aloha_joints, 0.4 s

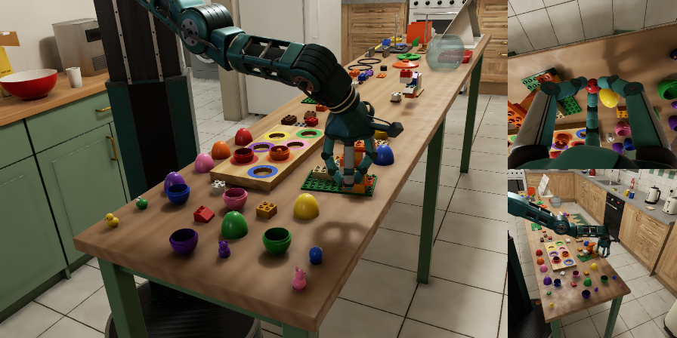R joints -47 52 33 37 -67 111, 433 469 80, 0 0 -100, 29 -96 0, 20, tips 0 -18 153, 16 9 153, -16 9 153. Torso joints 766. Base. Camera 1240 278 487, -91 1 -41, 4 100 -8
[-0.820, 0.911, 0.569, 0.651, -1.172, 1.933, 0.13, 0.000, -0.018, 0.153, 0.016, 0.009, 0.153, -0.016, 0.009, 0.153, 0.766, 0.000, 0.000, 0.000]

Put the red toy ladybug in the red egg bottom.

[-0.845, 0.608, 1.236, 0.573, -1.438, 2.187, 0.03, 0.000, -0.015, 0.152, 0.011, 0.006, 0.151, -0.011, 0.006, 0.151, 0.766, 0.000, 0.000, 0.000]
